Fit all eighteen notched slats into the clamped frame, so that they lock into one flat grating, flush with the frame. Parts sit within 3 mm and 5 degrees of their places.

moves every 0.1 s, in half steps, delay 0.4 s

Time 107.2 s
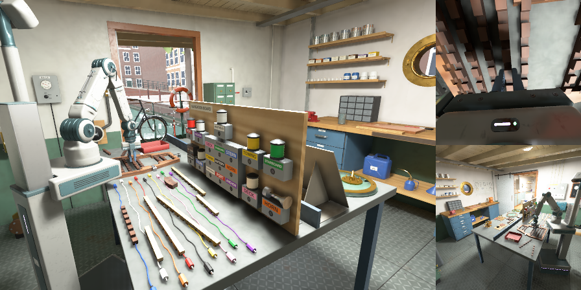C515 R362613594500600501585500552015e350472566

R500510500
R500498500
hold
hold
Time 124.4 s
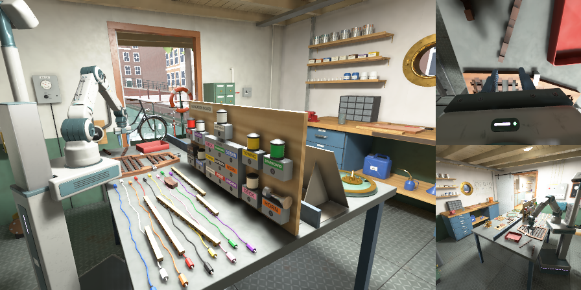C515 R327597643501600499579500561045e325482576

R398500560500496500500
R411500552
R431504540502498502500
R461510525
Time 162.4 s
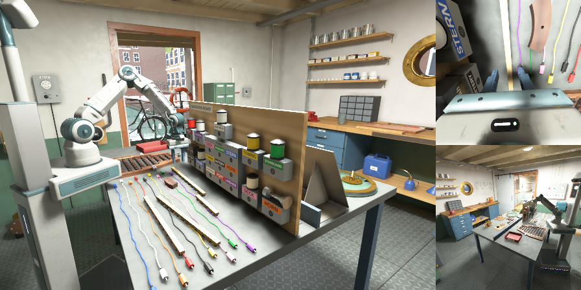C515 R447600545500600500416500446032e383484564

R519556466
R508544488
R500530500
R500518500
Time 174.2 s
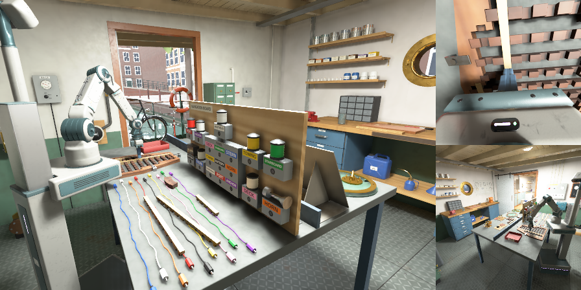C515 R366614613500600500553500415000e335481577

hold
hold
R500474500
R504446498500500500540
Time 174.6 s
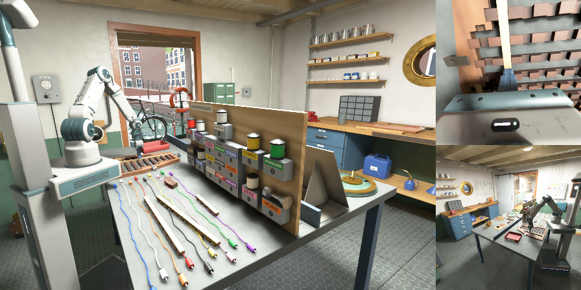C515 R366615613500600500553500415000e335482578

R524422493500504500540
R552416483500512502540
R587434470500518502500
R611462457500524500500
R621486445500526500500
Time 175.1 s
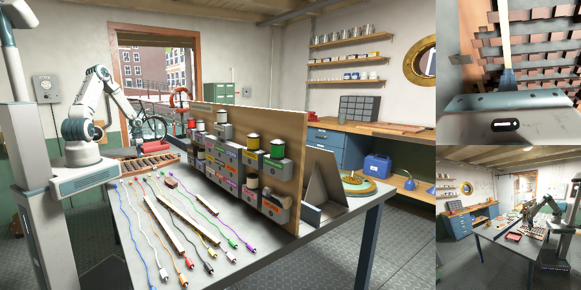C515 R366610613500600500553500415005e334479575

R620496437500528500500
R618498427500530500500e560506497
R612500421498530500500
R604500415498530500500
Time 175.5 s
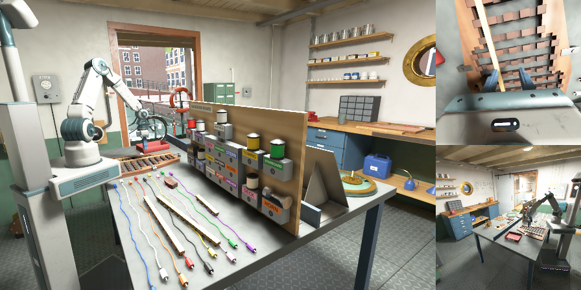C515 R382597608500600500543500410045e340472567

R598500408500532500500
R594500400500532498500
R587500394500532498500
R579500390500532500500
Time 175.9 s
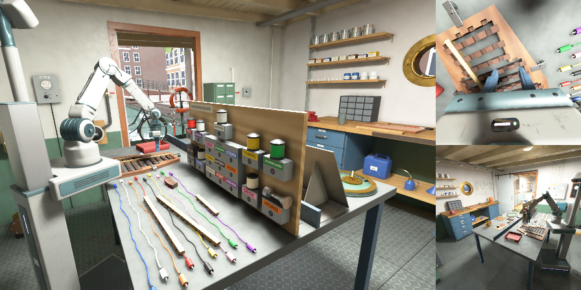C515 R407596593500600500523500403045e353473566

R573500386500534500500
R567500382500534500500e555510473
R557500379500534500500e553510471
R549500373498534500500e553508463
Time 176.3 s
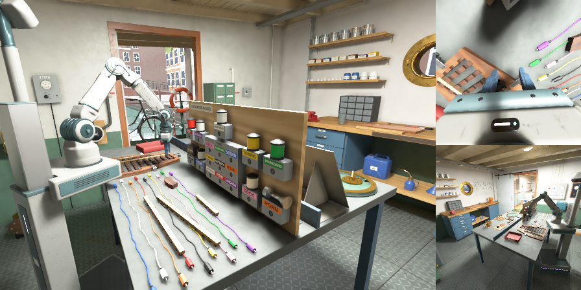C515 R427596573500600500501500400045e367474562

R543500369498534500500e553506457
R533500369500532500500e551506453
R525500369500532498500
R515500366500532498500
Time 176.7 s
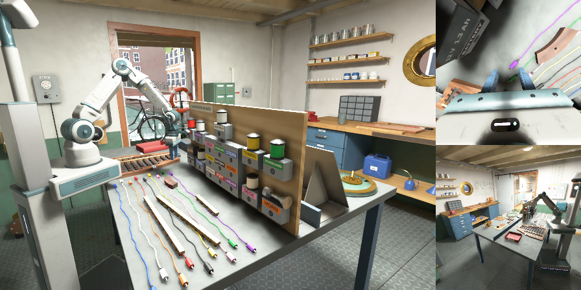C515 R441596549500600501477501403045e379475556

R509500364500532500500
R499500364500532500500
R491500364498532500500
R481500365498530500500
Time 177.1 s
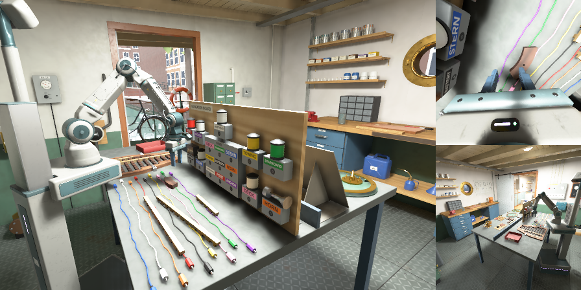C515 R449596522500600500454500411045e390477546

R475500367500528500500e533510441
R467498369500528500500
R461498375500526500500
R457500391498522500500
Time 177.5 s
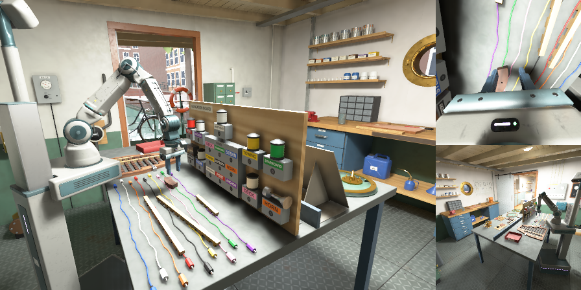C515 R449596493500600500435500424045e399478534

R458502409498518500500
R471506441500512500500
R485510468500506500500
R494514488
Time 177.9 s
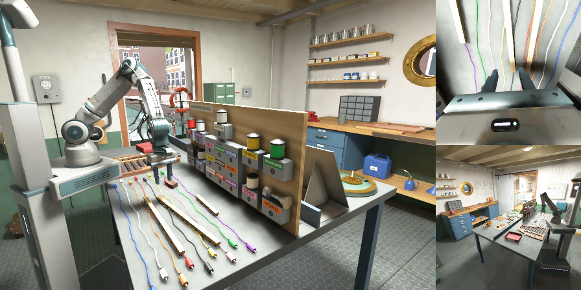C515 R443596466500600501421500438045e405479520

R498512498
hold
R500504500
hold
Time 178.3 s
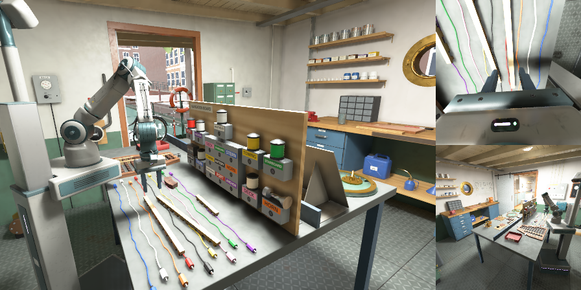C515 R437597452500600500416500446045e407481511

hold
hold
R510506480500500500487
R523514459
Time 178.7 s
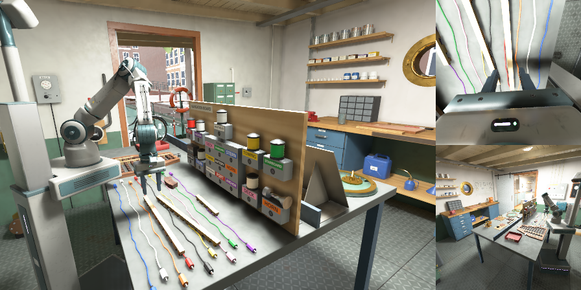C515 R437599452500600500416500446045e408481511

R538528431
R546538419
R544552423
R533560441e539570451
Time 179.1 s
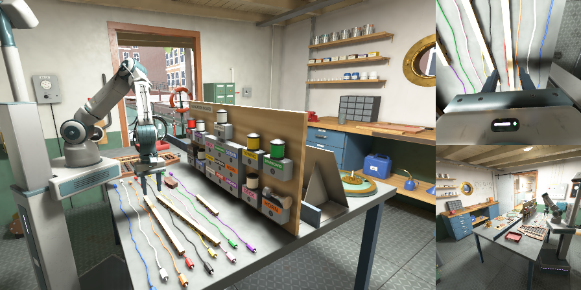C515 R438599451500600500416500446035e409482510

R519556466
R506544488
R500530500
R498520500
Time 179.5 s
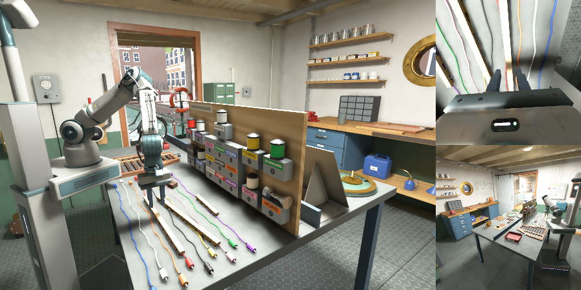C515 R445605438500600500416500446032e417494499

hold
hold
hold
R502500500500500500468
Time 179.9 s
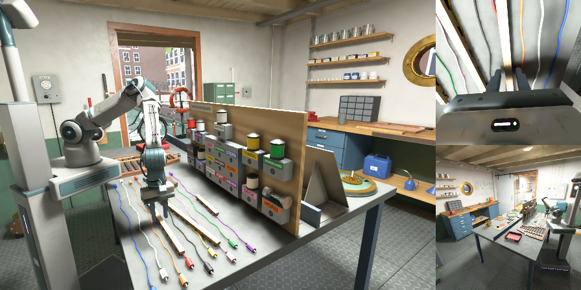C515 R448617432500600500416500446032e422502494

R502500500
hold
hold
hold
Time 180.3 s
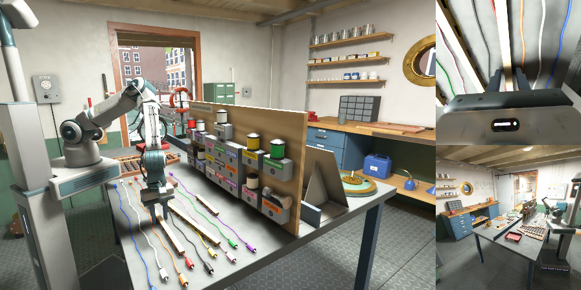C515 R448618432500600500416500446032e422503494

hold
R500476500
R498450506
R495424528
R489420554
R482440590
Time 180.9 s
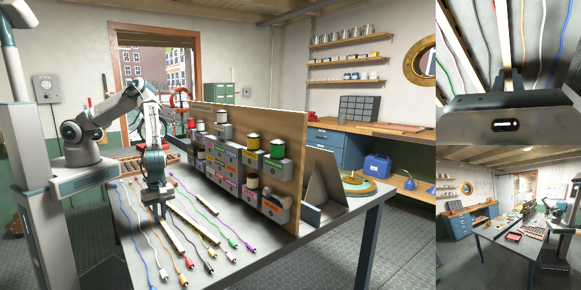C515 R449618432500600500416500446015e422503494

R473470615
R469490629e462456589
R465496631
R463500629
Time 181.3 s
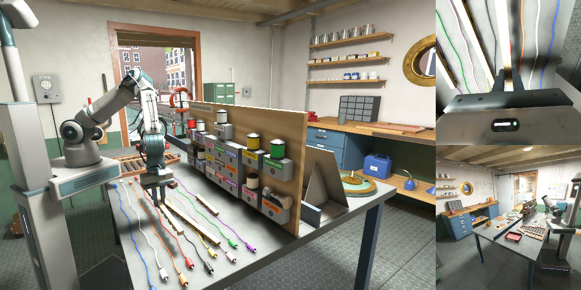C515 R447603439500600500416500446015e417493500

R461500627
R457500627
R455498627500498502500
R453498625500494502500
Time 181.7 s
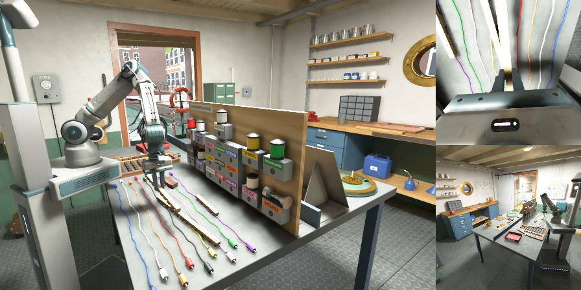C515 R440601465500600500416500446015e408482518

R451500623500488500500
R449500623500474500500e433474550
R447500623502460500500e431476544
R445498623502450500500e431476536
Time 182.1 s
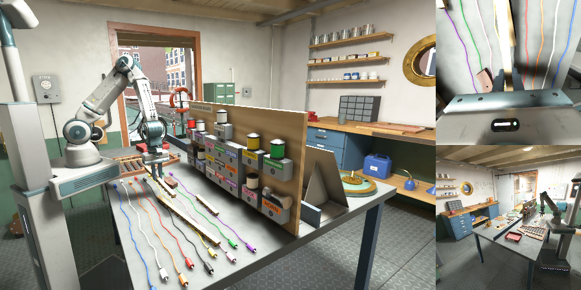C515 R431601492500600500416500445015e396475532

R443500619500446500500e433478530
R443498617500442502500e435482528
R441500619500442502500e435488526
R439500619502440500500e435492526
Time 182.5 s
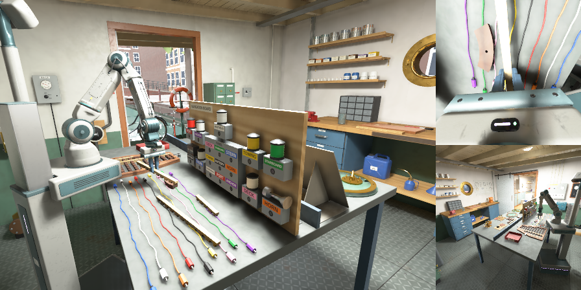C515 R420601517500600500430500429015e382469542

R437500616502440500500e437494528
R437498616500440500500e441498529
R437498616500440502500e443502529
R437500616502440502500e445506529
